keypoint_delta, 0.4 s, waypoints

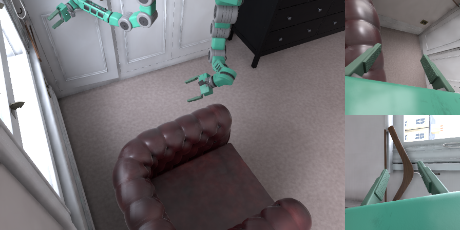R -734 1158 1574, -58 19 -79, 1 -97 -24, 72. L 141 1209 1071, -77 63 10, -12 -30 95, 104. Base. Camera 1661, 3 80 60, 100 -4 0

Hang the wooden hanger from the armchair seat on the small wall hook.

R502500502501500499501500500 L499500500
